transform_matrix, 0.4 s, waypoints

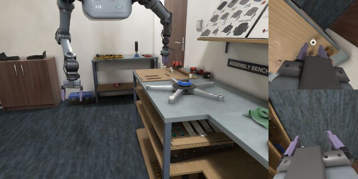R 171 -295 -11, 4 -11 -99, -21 -97 10, 94. L -350 632 84, 0 0 -100, -34 94 0, 39. Base. Camera 1268 -228 363, -91 29 -30, 31 95 -3
right matrix: 0.978 -0.206 0.036 0.171 -0.201 -0.973 -0.113 -0.295 0.059 0.104 -0.993 -0.011; gripper: 0.094
left matrix: -0.940 -0.342 0.002 -0.350 -0.342 0.940 0.000 0.632 -0.002 0.000 -1.000 0.084; gripper: 0.039
base: 0.000 0.000 0.000

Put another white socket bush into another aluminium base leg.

right matrix: 0.978 -0.206 0.036 0.172 -0.201 -0.973 -0.113 -0.295 0.059 0.104 -0.993 -0.010
left matrix: -0.940 -0.342 0.002 -0.350 -0.342 0.940 0.001 0.632 -0.003 0.000 -1.000 0.044
